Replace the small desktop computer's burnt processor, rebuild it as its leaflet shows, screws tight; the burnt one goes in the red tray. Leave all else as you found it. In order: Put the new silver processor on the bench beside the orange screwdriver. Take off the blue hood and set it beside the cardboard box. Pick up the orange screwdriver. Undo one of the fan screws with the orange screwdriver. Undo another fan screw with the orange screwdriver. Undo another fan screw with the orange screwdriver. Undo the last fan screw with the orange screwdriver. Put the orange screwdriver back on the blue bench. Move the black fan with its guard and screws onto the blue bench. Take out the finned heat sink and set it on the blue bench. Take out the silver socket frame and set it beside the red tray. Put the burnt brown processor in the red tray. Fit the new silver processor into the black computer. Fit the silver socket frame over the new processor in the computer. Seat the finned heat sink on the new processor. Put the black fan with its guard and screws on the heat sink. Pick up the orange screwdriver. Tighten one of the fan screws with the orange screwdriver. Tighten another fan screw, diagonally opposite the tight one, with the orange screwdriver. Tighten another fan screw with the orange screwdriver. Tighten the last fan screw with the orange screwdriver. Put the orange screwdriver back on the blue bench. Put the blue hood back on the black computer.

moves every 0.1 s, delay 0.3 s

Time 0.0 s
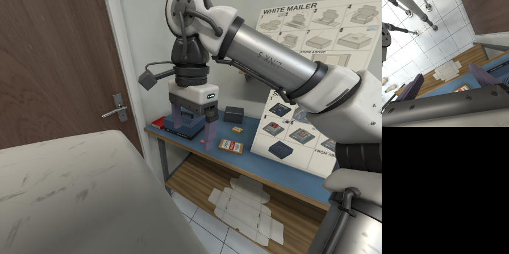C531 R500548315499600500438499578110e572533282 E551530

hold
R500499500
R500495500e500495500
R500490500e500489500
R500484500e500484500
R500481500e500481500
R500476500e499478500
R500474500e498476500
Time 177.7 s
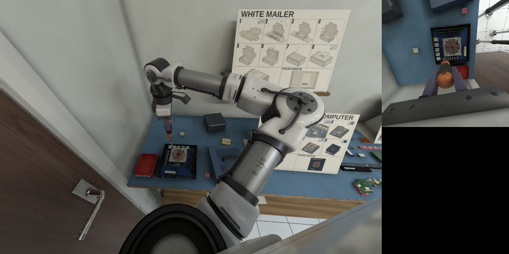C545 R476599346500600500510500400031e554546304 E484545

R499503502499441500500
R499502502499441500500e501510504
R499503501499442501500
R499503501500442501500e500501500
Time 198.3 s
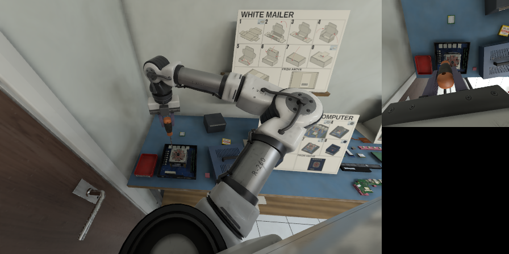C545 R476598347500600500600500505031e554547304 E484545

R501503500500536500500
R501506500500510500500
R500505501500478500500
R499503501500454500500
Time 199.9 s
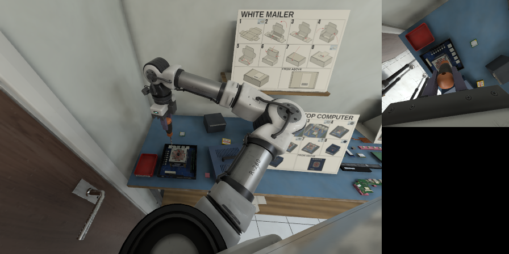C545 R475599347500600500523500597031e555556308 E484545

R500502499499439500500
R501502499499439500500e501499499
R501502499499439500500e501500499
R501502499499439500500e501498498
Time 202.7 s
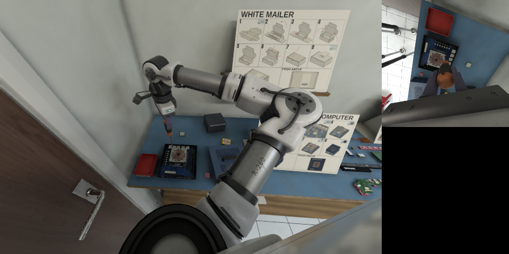C545 R475598347500600500463500593031e554547304 E484545

R501500501501556500500e500498499
R501500501501552500500
R500504500500533500500
R500506500500509500500
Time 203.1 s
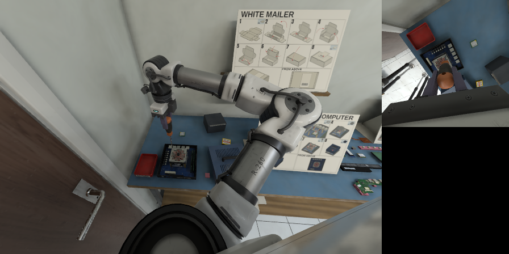C545 R476598347500600500541500591031e554547304 E484545

R500505500500480500500
R499503499499458500500
R499502499499447500500
R499502499499444500500e501515506
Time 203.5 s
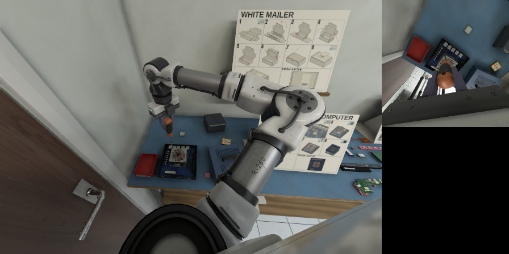C545 R476599347500600500569500572031e554545304 E484545

R500502499499444500500
R500502499499444500500
R500502499499444500500e501515505
R501502499499444500500e501503500
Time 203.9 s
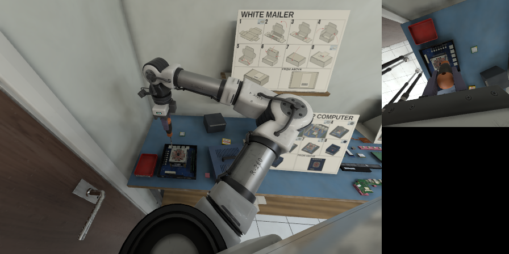C545 R475599347500600500502500600031e554551306 E484545

R501502498499443500500
R501502499500443500500e501498498
R501502499499444500500
R501502499499444500500e500503501
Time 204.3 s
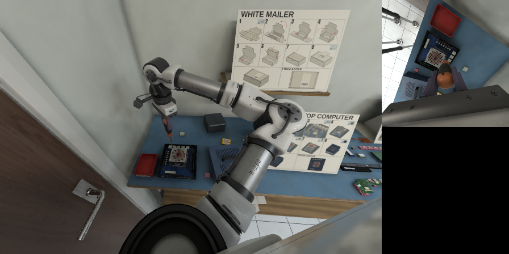C545 R475599346500600500430500572031e555556308 E484545

R501502499500444499500e500498499
R501502500499444499500
R501502500499444500500
R501502500499448500500e500515505
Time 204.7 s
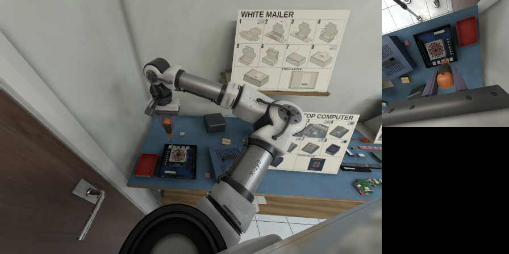C545 R476599346500600500400500499031e555557308 E484545

R501502500500466500500
R500502500500486500500
hold
hold
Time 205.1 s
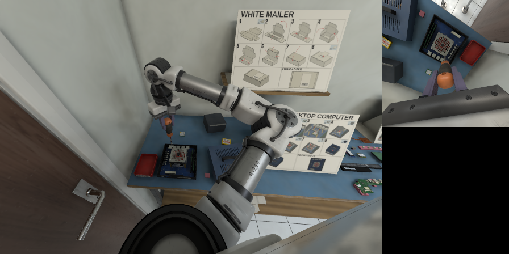C545 R476599346500600500427500432031e555560309 E484545

R500493501500500500505e500487496
R501485503500502500500e498474493
R503484508498515499500e494473495
R505490514496530497500
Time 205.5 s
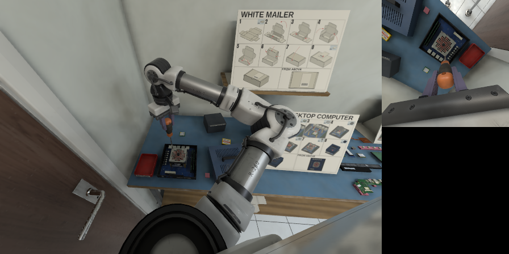C545 R476599346500600500431500428031e555561309 E484545

R505497520495540497500
R505501523495544497500
R506502523495545498500
R505502524494546500500
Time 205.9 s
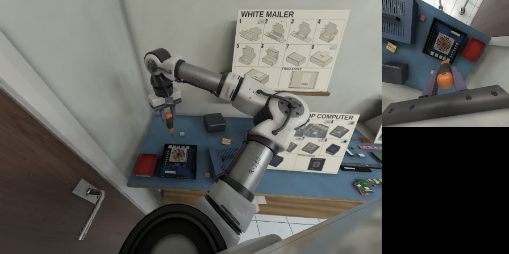C545 R478594350502600496413499450031e553551307 E484545

R505502524494546501500e495503506
R504502524494546502500
R503502525495545503500
R503502525495545504500
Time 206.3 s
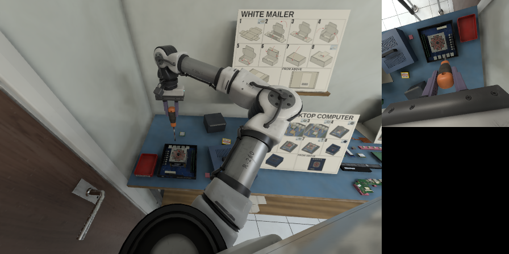C545 R480595360498599486401500515031e549548310 E484545

R504502526495545504500
R504502527496546505500
R502503526498546506500e507497493
R500505525499546506500
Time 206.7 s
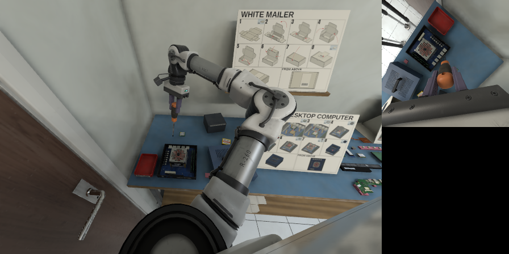C545 R481596371483597484431500572031e548550311 E484545

R498506523500545506500
R497509522500545507500
R493514522502546508500e510499490
R489519521503546508500e509503493
